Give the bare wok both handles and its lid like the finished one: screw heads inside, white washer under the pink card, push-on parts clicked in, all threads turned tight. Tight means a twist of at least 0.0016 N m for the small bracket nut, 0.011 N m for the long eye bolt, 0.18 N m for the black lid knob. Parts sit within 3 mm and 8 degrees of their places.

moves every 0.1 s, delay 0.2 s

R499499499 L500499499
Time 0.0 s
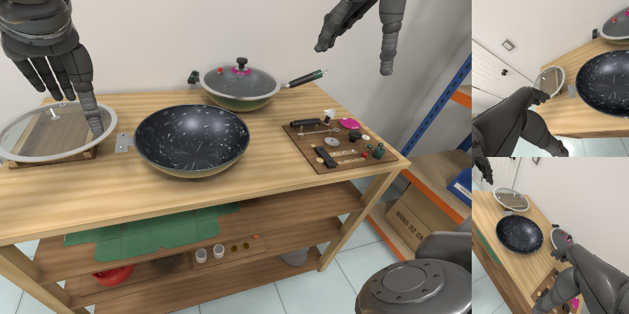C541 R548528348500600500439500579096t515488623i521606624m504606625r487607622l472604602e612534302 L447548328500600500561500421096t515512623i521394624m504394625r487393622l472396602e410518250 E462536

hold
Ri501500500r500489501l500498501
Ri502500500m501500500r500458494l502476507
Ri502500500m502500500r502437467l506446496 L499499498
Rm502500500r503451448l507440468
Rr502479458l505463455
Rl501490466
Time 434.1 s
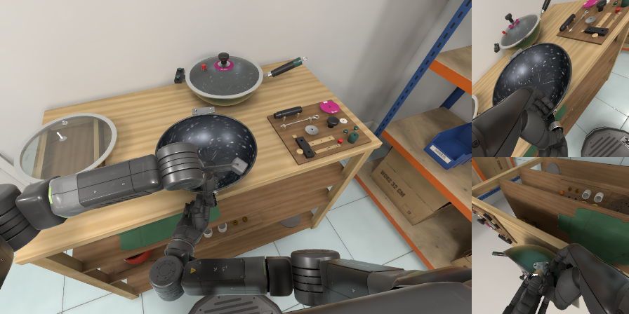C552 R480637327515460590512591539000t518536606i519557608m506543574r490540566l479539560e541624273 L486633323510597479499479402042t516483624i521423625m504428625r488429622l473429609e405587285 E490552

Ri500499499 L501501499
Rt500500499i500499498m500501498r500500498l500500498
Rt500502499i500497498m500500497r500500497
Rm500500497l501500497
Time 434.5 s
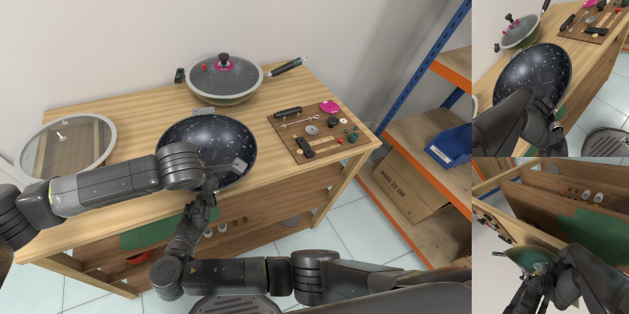C552 R480638327515460590512591539000t518535606i519554608m506543574r490540566l479539560e541624272 L486633323511597479500479402042t516483624i521423625m504428625r488429622l473429609e405587285 E490552

Rm500500497r500500497
Rl500501498
Rm500500498r499501498
hold
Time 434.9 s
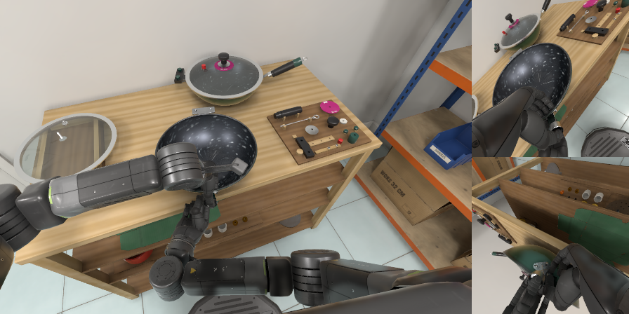C552 R480638327515460590512591539000t518536606i519554608m506543570r491540563l479539557e541624273 L486633323510597479500479402042t516483624i521423625m504428625r488429622l473429609e405587285 E490552

Rl500500499
hold
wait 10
Ri500500499m500500501r500500501l500500501
Rt500498500i500504500m500500502r500500502l500500502
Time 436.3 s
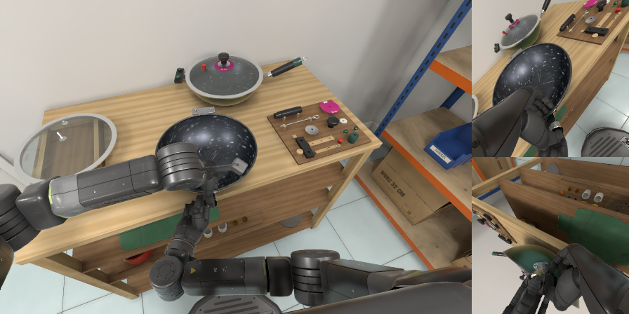C552 R480638327515460590512591539000t518536606i519554608m506543568r490541561l478540555e541624272 L486633323510597479500479402042t516483624i521423625m504428625r488429622l473429609e405587285 E490552

Ri501505500m500500503r500500503
Rt497498500i503503500m500500503r500500503l500500502
Rt494500500i506500500m500500503l501500502
Rt492501500i507497500r500500502
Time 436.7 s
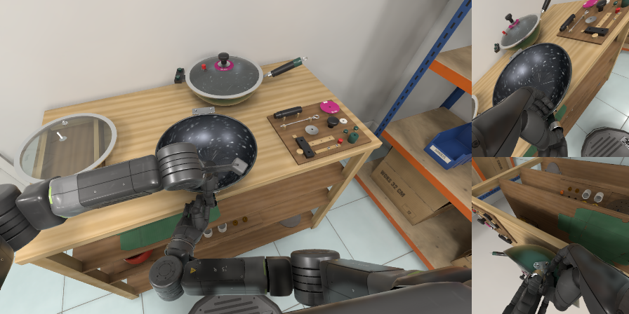C552 R480637327515460590512591539002t518534605i519559608m506543571r490541563l478540557e541624273 L486633323510597479499479402042t516483624i521423625m504428625r488429622l473429609e405587285 E490552

Rt494502500i505496500m500501502l501500501
Rt498503500i501496500r500500502l500500501
Rt502504500i498495500
Rt504505499i497495499m500500501l500500501
